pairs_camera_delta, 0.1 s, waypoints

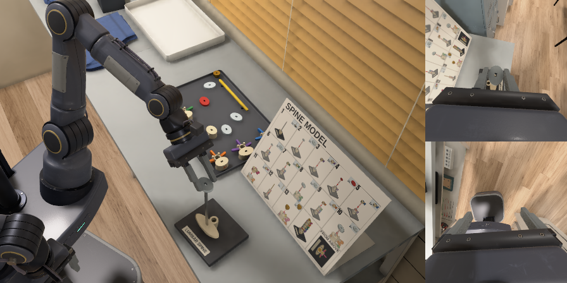R -337 315 968, 0 65 76, -53 65 -55, 110. L -18 101 1131, 43 88 21, -78 48 -40, 34. Base. Camera 1981, -1 -65 -76

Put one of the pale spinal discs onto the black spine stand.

R: position x=+1 y=+0 z=+0 rotation rx=+0.0 ry=+0.0 rz=+0.0 | L: position x=+1 y=+2 z=+4 rotation rx=+0.1 ry=+0.1 rz=-0.1 grip=-6 | base forward=+0 left=+0 turn_left=+0.0
